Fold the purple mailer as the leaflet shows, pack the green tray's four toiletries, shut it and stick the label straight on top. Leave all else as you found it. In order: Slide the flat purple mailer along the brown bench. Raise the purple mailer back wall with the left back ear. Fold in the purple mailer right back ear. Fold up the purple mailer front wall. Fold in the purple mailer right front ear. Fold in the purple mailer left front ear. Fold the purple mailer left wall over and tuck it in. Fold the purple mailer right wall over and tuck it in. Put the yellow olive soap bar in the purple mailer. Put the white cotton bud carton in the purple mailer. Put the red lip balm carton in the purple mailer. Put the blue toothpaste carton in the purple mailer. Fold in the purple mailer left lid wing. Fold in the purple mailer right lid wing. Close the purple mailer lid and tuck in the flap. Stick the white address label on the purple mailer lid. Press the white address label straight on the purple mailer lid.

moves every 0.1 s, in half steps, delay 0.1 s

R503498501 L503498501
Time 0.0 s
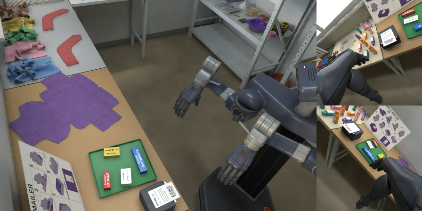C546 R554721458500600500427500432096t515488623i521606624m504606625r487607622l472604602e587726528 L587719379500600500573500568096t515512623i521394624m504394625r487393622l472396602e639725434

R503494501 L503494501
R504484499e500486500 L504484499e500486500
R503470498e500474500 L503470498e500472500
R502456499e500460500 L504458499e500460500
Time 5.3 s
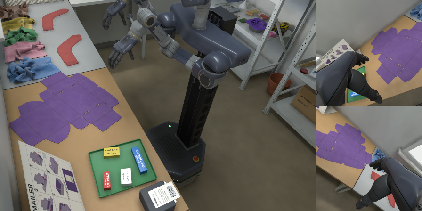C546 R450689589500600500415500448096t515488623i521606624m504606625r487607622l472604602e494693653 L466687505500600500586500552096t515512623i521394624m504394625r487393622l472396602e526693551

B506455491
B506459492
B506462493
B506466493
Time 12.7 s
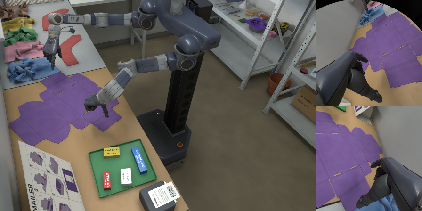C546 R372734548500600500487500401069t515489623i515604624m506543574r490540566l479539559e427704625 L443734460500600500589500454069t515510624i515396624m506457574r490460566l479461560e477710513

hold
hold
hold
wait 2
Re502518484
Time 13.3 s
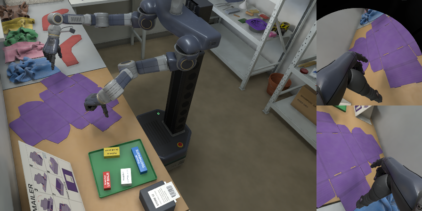C546 R372734548500600500487500401069t515489623i515604624m506543574r490540566l479539559e427704625 L443734460500600500589500454069t515510624i515396624m506457574r490460566l479461560e477711513

Re503532472
Re505536468
Re504532466
Re506530465
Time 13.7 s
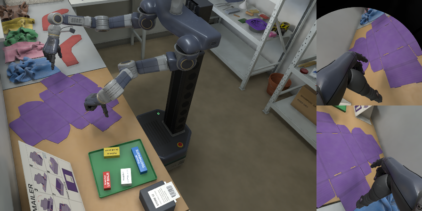C546 R372734548500600500486500401069t515489623i515604624m506543574r490540566l479539559e428711619 L443734460500600500589500454069t515510624i515396624m506457574r490460566l479461560e477711513

Re506526462
Re508524461
Re505518463
hold
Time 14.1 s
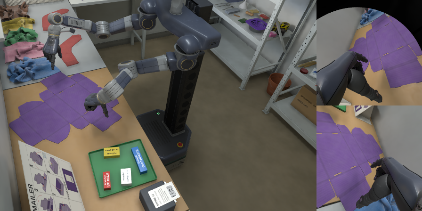C546 R372734548500600500486500401069t515489623i515604624m506543574r490540566l479539559e430717612 L443734460500600500589500454069t515510624i515396624m506457574r490460566l479461560e478710513

hold
hold
hold
hold
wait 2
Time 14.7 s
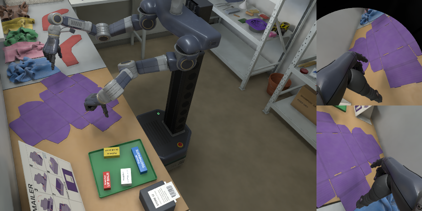C546 R372734548500600500487500401069t515489623i515604624m506543574r490540566l479539559e430717611 L443734460500600500589500454069t515510624i515396624m506457574r490460566l479461560e478710513

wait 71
R492516498502512499500 L506508501500488500500
R480534494502526499500 L508520505499474498500
R469550489504536499500 L508530509501462497500
R461558487506544498500 L508534509501456497500
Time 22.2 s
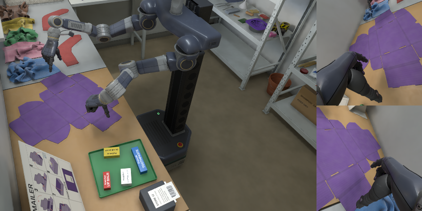C546 R366742547502600502466503406069t515489623i515604624m506543574r490540566l479539559e431720610 L444739461501600501596499474069t515510624i515396624m506457574r490460566l479461560e478714518

R457562485506548498500 L511538510499452496500
R460562486504548499500 L511540510499448496500e518530560
R466554489504540499500 L511542510499448496500e520526563
R473540491503532501500 L512540511499448496500e524526558
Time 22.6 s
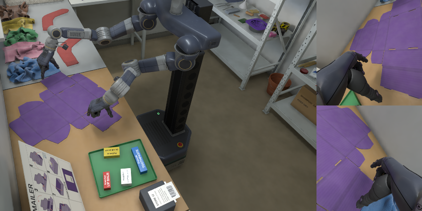C546 R358754544505600505440507420069t515489623i515604624m506543574r490540566l479539559e432721606 L446747463504600501600496507069t515510624i515396624m506457574r490460566l479461560e482721531

R487520494501518502500 L512540511499450496500e527528556
R497506499501506502500 L511538510499454498500e527524549
L508530509499462498500
L506522506499470498500
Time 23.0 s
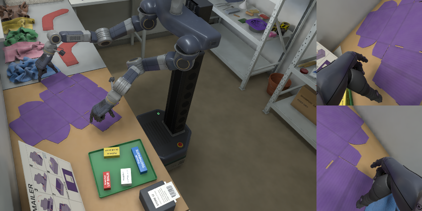C546 R356757544504600505434507425069t515489623i515604624m506543574r490540566l479539559e432721604 L448756465506600503590494543069t515510624i515396624m506457574r490460566l479461560e488726542

L504514502499482498500
hold
hold
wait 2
L503498501
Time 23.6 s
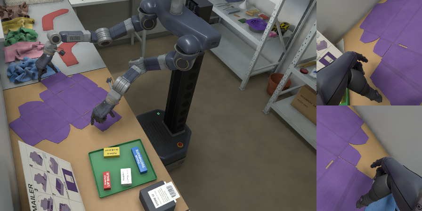C546 R356757544504600505434507425069t515489623i515604624m506543574r490540566l479539559e432721604 L448757466506600503588493548069t515510624i515396624m506457574r490460566l479461560e490727544

L504498502
hold
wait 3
L502498499e507520486
Le522548469
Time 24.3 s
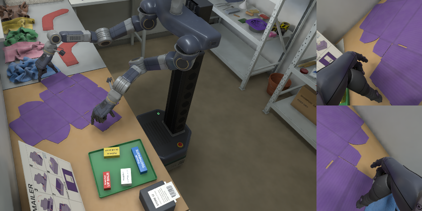C546 R356757544504600505434507425069t515489623i515604624m506543574r490540566l479539559e432721604 L448757466506600503588493548069t515510624i515396624m506457574r490460566l479461560e490729543

Le532562458
Le534558454
Le533552452
Le532546450
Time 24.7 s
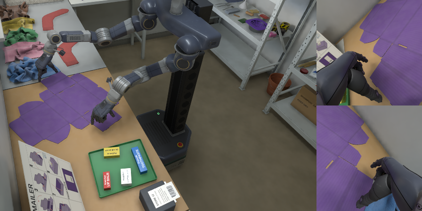C546 R356757544504600505434507425069t515489623i515604624m506543574r490540566l479539559e432721604 L448757466506600503588493548069t515510624i515396624m506457574r490460566l479461560e498742534

Le532540450
Le532534450
Le530528451
Le530524451
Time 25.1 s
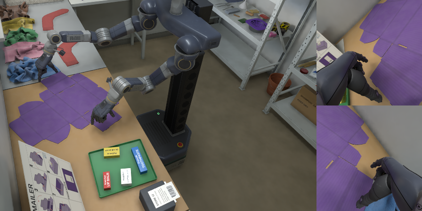C546 R356757544504600505434507425069t515489623i515604624m506543574r490540566l479539559e432721604 L448757466506600503588493548069t515510624i515396624m506457574r490460566l479461560e505750524

Le529520453
Le525516455
L503500501
Le506502487
